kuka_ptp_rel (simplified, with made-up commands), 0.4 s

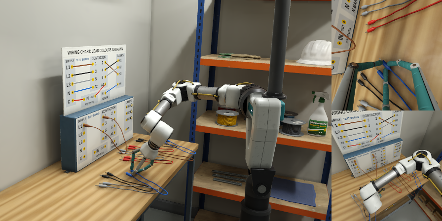R joints 89 38 -105 113 -131 89 115, 549 -184 861, 47 -33 -82, -67 47 -57, 15, tips 0 -20 199, 10 2 196, -10 2 196. Torso joints 363. Base. Camera 269 1229 1525, 10 -97 -24, -99 -11 5

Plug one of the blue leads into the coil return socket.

PTP_REL {A1 4.12, A2 2.39, A3 1.99, A4 3.88, A5 3.18, A6 1.23, A7 -0.36}
GRIP(0.0)
